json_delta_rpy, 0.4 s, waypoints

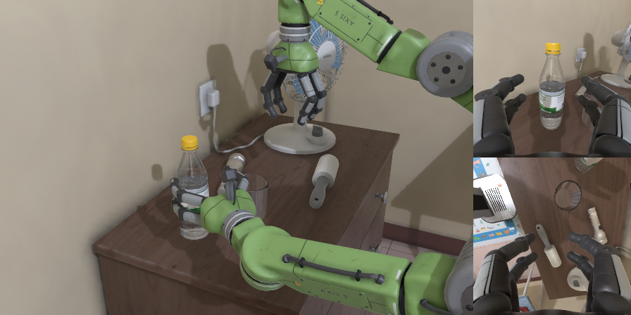R 620 -221 233, 0 0 -100, 98 -18 0, 50, tips 18 -33 147, 18 33 147, -18 33 147, -18 -33 147. L 712 -12 144, 80 -60 0, -60 -80 0, 89, tips 18 53 147, 18 -53 147, -18 -53 147, -18 53 147. Camera 270 689 593, 42 -80 -43, -89 -46 -2

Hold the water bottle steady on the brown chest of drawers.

{"right": {"position": {"x": 0.6, "y": -0.1, "z": -1.5}, "rotation": {"roll": 0.0, "pitch": 0.1, "yaw": 0.0}, "thumb": {"thumb_x": 0.0, "thumb_y": 0.0, "thumb_z": 0.1}, "index": {"index_x": 0.0, "index_y": 0.3, "index_z": -0.5}, "middle": {"middle_x": 0.0, "middle_y": 0.3, "middle_z": -0.5}, "ring": {"ring_x": 0.0, "ring_y": -0.3, "ring_z": -0.5}}, "left": {"position": {"x": 36.7, "y": -28.3, "z": -34.9}, "rotation": {"roll": 0.0, "pitch": -0.1, "yaw": 0.2}, "grip": 0.59, "thumb": {"thumb_x": 0.0, "thumb_y": -7.9, "thumb_z": 0.0}, "index": {"index_x": 0.0, "index_y": 9.8, "index_z": 0.0}, "middle": {"middle_x": 0.0, "middle_y": 9.8, "middle_z": 0.0}, "ring": {"ring_x": 0.0, "ring_y": -9.8, "ring_z": 0.0}}}
